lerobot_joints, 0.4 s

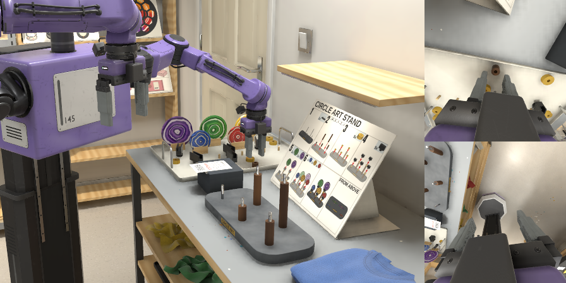R joints 146 39 62 111 98 106 -154, 404 -130 359, 0 0 -100, 0 -100 0, 94. L joints 77 114 82 110 -68 -82 -11, 291 575 59, 0 0 -100, -51 -86 0, 36. Torso joints 745. Base. Camera 1250 -943 665, -57 76 -30, 80 60 0
{"right_j1.pos": 145.7, "right_j2.pos": 39.2, "right_j3.pos": 62.2, "right_j4.pos": 110.8, "right_j5.pos": 98.4, "right_j6.pos": 106.1, "right_j7.pos": -153.6, "right_grip.pos": 100, "left_j1.pos": 76.8, "left_j2.pos": 113.7, "left_j3.pos": 81.9, "left_j4.pos": 109.5, "left_j5.pos": -68.1, "left_j6.pos": -82.0, "left_j7.pos": -11.3, "left_grip.pos": 38, "t1.pos": 744.9, "forward.pos": 0.0, "left.pos": 0.0, "turn_left.pos": 0.0}

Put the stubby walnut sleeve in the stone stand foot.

{"right_j1.pos": 145.6, "right_j2.pos": 39.1, "right_j3.pos": 62.2, "right_j4.pos": 110.7, "right_j5.pos": 98.4, "right_j6.pos": 106.1, "right_j7.pos": -153.6, "right_grip.pos": 100, "left_j1.pos": 76.5, "left_j2.pos": 111.6, "left_j3.pos": 78.3, "left_j4.pos": 107.9, "left_j5.pos": -71.0, "left_j6.pos": -77.2, "left_j7.pos": -12.4, "left_grip.pos": 38, "t1.pos": 744.8, "forward.pos": 0.0, "left.pos": 0.0, "turn_left.pos": 0.0}
